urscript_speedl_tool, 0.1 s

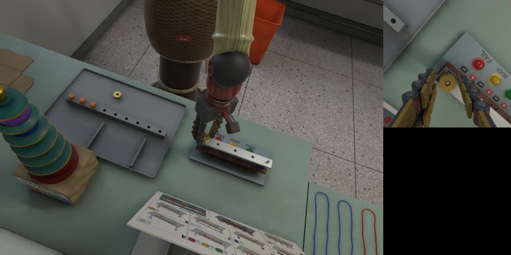R 124 633 372, 0 100 1, 90 0 44, 36. Base. Camera 743, 11 84 53, 99 -13 0

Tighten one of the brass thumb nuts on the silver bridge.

speedl(in_tool([-0.001, 0.001, 0.004, 0.01, 0.01, -2.15]), a=5)
rq_move(185)
set_base([0.000, 0.000, 0.00])
